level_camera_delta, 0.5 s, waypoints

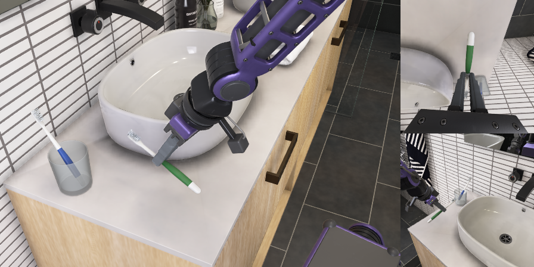R -70 505 575, -47 85 23, -56 -8 -83, 9. Camera 602, 0 62 79, 100 0 0

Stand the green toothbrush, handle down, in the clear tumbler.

R355400533527489558491
